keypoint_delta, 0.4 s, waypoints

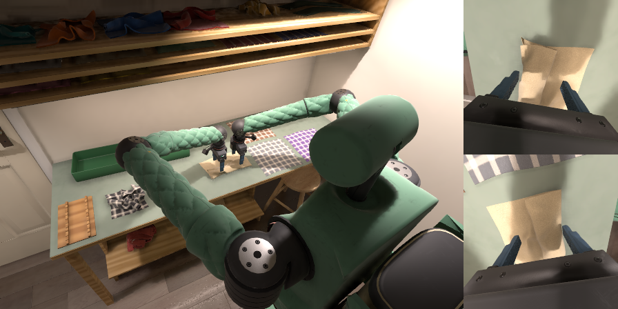R 74 988 1054, 0 100 0, 45 0 -89, 84. L -33 989 996, 0 100 -1, -44 0 90, 84. Base. Camera 1045, 3 68 74, 100 -4 0

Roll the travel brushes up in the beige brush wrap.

R504503485531500444474500558 L509503490525499446471500555 B500500500
